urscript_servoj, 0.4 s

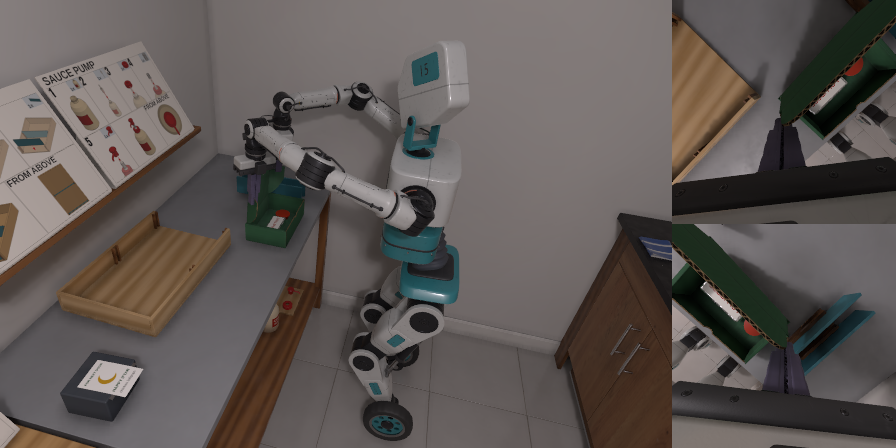R joints 118 16 -115 65 -62 84 3, 577 -125 184, 8 0 -100, 62 -78 5, 2. L joints 116 17 -112 65 -65 86 4, 578 125 183, 8 0 -100, -63 -78 -5, 2. Torso joints 326. Base. Camera 86 1314 972, 14 -82 -56, -97 -22 8
servoj([2.0580, 0.2840, -2.0141, 1.1273, -1.0784, 1.4731, 0.0561]) # right
rq_move(252) # right
servoj([2.0253, 0.2997, -1.9519, 1.1291, -1.1333, 1.4994, 0.0624]) # left
rq_move(252) # left
set_torso([0.326])
set_base([0.000, 0.000, 0.0000])

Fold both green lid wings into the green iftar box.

servoj([2.1555, 0.3297, -2.0951, 1.3611, -1.0924, 1.3051, 0.5730]) # right
rq_move(255) # right
servoj([2.1101, 0.3506, -2.0200, 1.3588, -1.1548, 1.3499, 0.5902]) # left
rq_move(254) # left
set_base([0.000, 0.000, -0.0002])
